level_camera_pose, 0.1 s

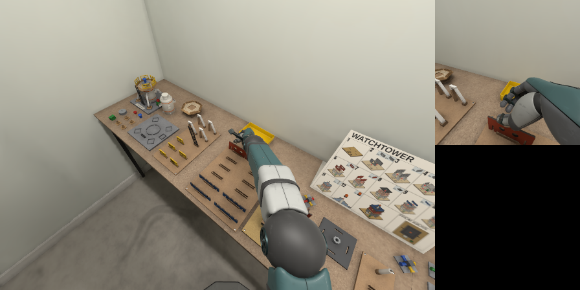R 97 623 557, -46 81 37, 63 0 78, 13, tips 15 33 125, 24 61 125, 6 61 125. Base. Head 91 50. Camera 732, 0 77 64, 100 0 0
R524656389454581537563500578013t500500500i500500500m500500500 B500500500 E500500

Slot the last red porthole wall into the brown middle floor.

R525656389454581537563500577014 E499500
